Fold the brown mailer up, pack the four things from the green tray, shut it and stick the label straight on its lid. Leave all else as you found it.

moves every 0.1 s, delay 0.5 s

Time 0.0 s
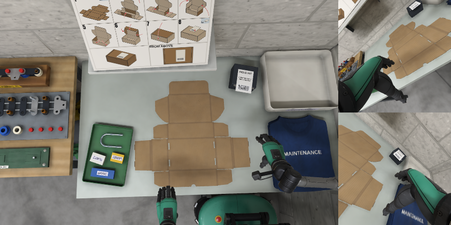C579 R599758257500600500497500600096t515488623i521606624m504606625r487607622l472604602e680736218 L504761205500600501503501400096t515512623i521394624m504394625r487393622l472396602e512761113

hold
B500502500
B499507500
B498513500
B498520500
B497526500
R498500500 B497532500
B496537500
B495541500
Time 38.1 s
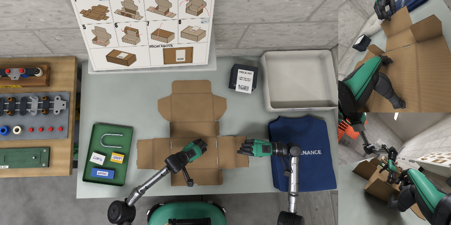C579 R585786257436576502424436502019t517523607i517570607m506543575r490540566l478539560e635784180 L531800256500600501415501447096t511520618i519388619m503383617r488383616l472386595e451782192

R509504502t501503500i501498499m500500499r500500499
Rt501507498i501496497m500500497r500500497l501500498
Rt501511497i501491496
Rt501508498i501494498m500500497r500500497l501501497
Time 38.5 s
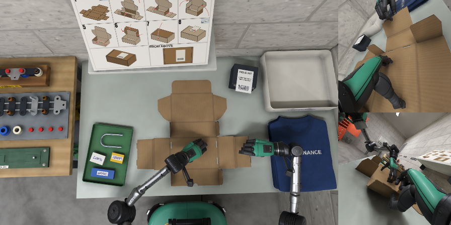C579 R589787257440580501420440502016t516524606i517566608m506543575r490540566l478539560e636782180 L531800256500600501415501447096t511520618i519388619m503383617r488383616l472386595e451782192

Rt501505499i501496499m500500497r500500497l501500497
Rt500503499i500498499m500500497r500500497l501500498
Rt501506499i501494499m500500497r500500497l500500498
Rt501507498i501494499m500500497r500500497l500500498
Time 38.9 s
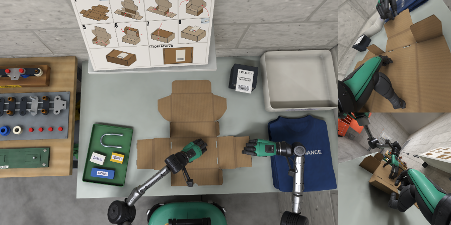C579 R592788257445584501416445502011t517527605i518562606m506543573r490540564l479539559e637780180 L531800256500600501415501447096t511520618i519388619m503383617r488383616l472386595e451782192

Rt501507498i501494499m500500497l500500498
Rt501506498i501495499m500500497r500501497l500501498
Rt501507498i501494498m500500497l500501498
R500501502500500499500i501493498m500501498
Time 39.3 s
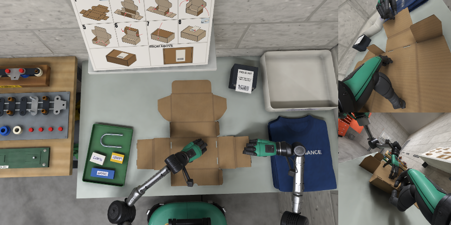C579 R592788257445584501416445502001t517534604i519556604m506543569r490540561l479540555e637780180 L531800256500600501415501447096t511520618i519388619m503383617r488383616l472386595e451782192

R498497502499500495500t501508497i500493497r500501499l500501499
R497492501499500491500i500492496m500501499r500502499l500501499
R496489501500500490500t501509496m500501499
R495489502500500489500
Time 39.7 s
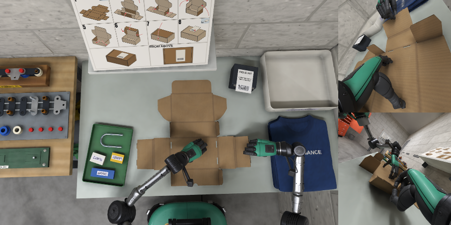C579 R592788257445584501416445502000t518538604i520553605m506543565r490540558l478540553e637780180 L531800256500600501415501447096t511520618i519388619m503383617r488383616l472386595e451782192

R490484502499500486500
R484479502499500483500
R479478501500500482500
R477481501500500482500
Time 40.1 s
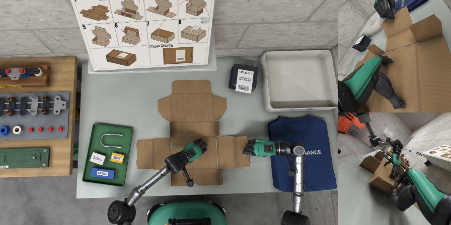C579 R591786257453588501412453503000t517538605i519552607m506544563r490542556l478542551e638779181 L531800256500600501415501447096t511520618i519388619m503383617r488383616l472386595e451782192

R475484501499500482500t501509495i501490494r499501500
R473486501499500482500
R472489501499500482500
R471492500499500482500e480481522
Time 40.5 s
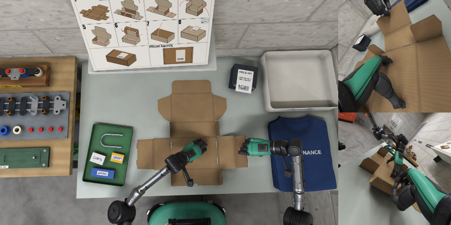C579 R586779257474596500404474502000t518538606i520553607m506545563r490542556l478542551e638773186 L531800256500600501415501447096t511520618i519388619m503383617r488383616l472386595e451782192

R470496500500500482500e479478521
R472499500500499483500e480477518
R482500500500499490500e487484511
hold
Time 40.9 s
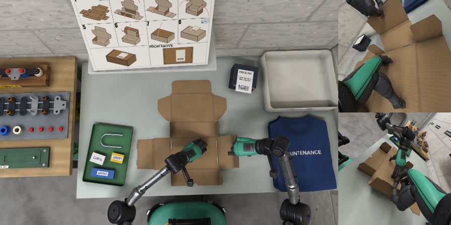C579 R576772257501600500400501502000t518538606i521552607m506545563r490543556l478542551e632766195 L531800256500600501415501447096t511520618i519388619m503383617r488383616l472386595e451782192

R501502501499500500500
R501502501
hold
R501503501t502507496i500492494
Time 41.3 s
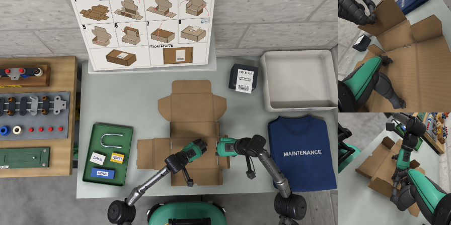C579 R565769257527596500404527503000t517538606i521552607m506545563r490543556l478542551e623756204 L531800256500600501415501447096t511520618i519388619m503383617r488383616l472386595e451782192

R506503501500499504500t501502499i500497499
R511502501500499508500t500499500i500501500
R513502502500500509500t500499500
R513501502499500509500t500501500
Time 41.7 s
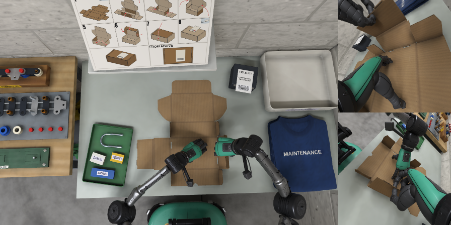C579 R564769257528596499404528503000t517538606i521552607m506545563r490543556l478542551e622755205 L531800256500600501415501447096t511520618i519388619m503383617r488383616l472386595e451782192

R518494502499499512500t501500500i500501500
R522487502500500516500t501498500i501502500
R519483499500500516500t500491499i500511500m500499504r500499502l500499501
R512485493501500512500t500495500i499505500m500499507r500500504l500500503
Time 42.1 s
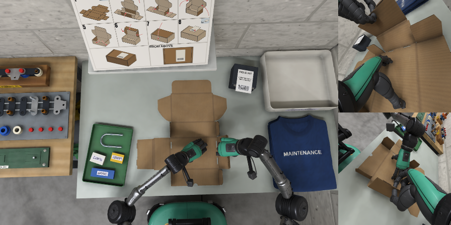C579 R567770257521598500402521503000t517537606i521552608m506545563r490543556l478542551e624756203 L531800256500600501415501447096t511520618i519388619m503383617r488383616l472386595e451782192

R502494484504500503500t500494501i499508500m500498507r500499504l500499503
R494503475506500494500t499495501i497507500m500500506r501497505l501498506
R489510468508499490500t500496500m500500505r500497504
R487516464508499490500r500499504l500500503
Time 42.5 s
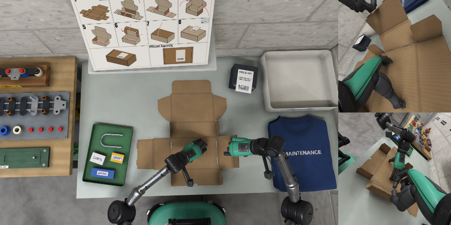C579 R573765256502600500400502503000t518536606i521554608m506545563r490543556l478542551e631759199 L531800256500600501415501447096t511520618i519388619m503383617r488383616l472386595e451782192

R486519465508500490500i499501500r500501503l500500502
R487520468508500491500m500500501r500500502
R490522474504500495500r500500502
R494524479501500498500l501500501e510504486
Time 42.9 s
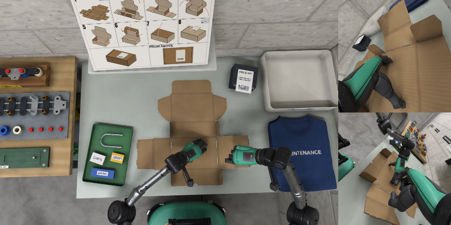C579 R573763248501600507400501502012t517528607i519565608m506543571r490540562l478540556e637761193 L531800256500600501415501447096t511520618i519388619m503383617r488383616l472386595e451782192

R495526484e510504486
R496525488
R498516494
hold
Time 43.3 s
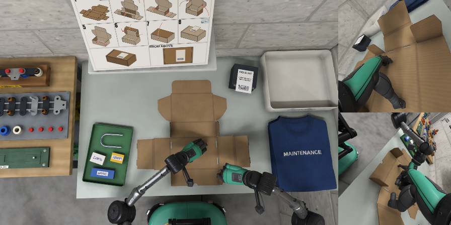C579 R567771233515597520401515503014t518527606i518567608m506543574r490540565l478539559e642763187 L531800256500600501415501447096t511520618i519388619m503383617r488383616l472386595e451782192

R501502502
hold
hold
hold
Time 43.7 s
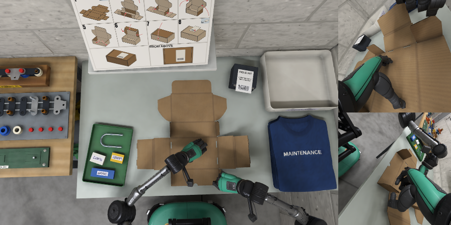C579 R565781225516596521401516503014t518527606i517567608m506543574r490540566l479539560e646765181 L531800256500600501415501447096t511520618i519388619m503383617r488383616l472386595e451782193

R499512503i500499500
R496523503t500503499i500497499m500500499r500500499l500500499
R494527503499501500500t500502500i500498500m500500501r500500499l500499500 L501517498
R495524503i500498499m500501500l500500499
R497515503t500505499i501495498m500500498r500500498l500500498
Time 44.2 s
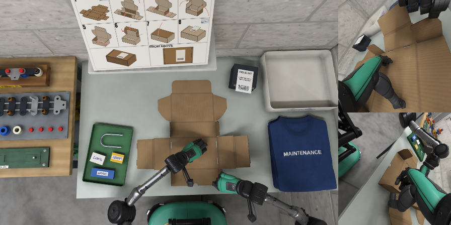C579 R565782225516597521401516503014t518527606i517567608m506543574r490540566l479539560e647765180 L531800256500600501415501447096t511520618i519388619m503383617r488383616l472386595e451782192

Rt500499500i500499500m500500501r500500501l501500500
Rt500503499i500497499m500500499r500500499l501500500
R501501502t500499501i500500502m500500502r500500501l500500501
Rt500503501i500496501m500500501r500500501l500500501
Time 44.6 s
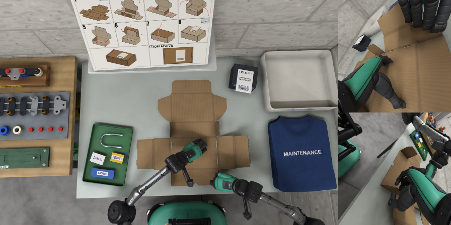C579 R563791226517597520401516504011t518528606i517565607m506543574r490540566l479539559e646768179 L531800256500600501415501447096t511520618i519388619m503383617r488383616l472386595e451782192

Rt500503501m500500501
Rt500504500i501495500
Rt500503500i501495500
Rt500503500i501495500
Rt500498500i500495500
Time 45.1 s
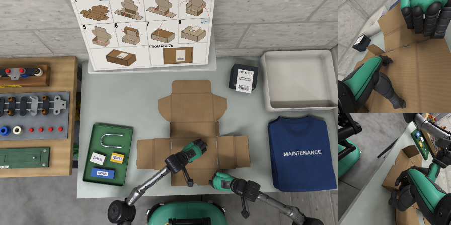C579 R563793226517597520401516504007t518531605i518563607m506544573r490540565l479539559e646769178 L531800256500600501415501447096t511520618i519388619m503383617r488383616l472386595e451782192

Ri500495500
Rt500500499i500499499
Rt501506497i501496497m500500498r500500498l500500498
Rt501511496i502493495m500500497r500500497l501500497
